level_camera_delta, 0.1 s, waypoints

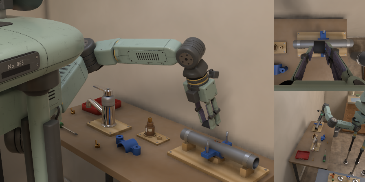R 228 473 1126, 30 93 23, 66 -3 -75, 37. Base. Camera 1413, 0 32 95, 100 0 0

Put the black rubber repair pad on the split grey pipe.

R522519493503499502498 B501499500
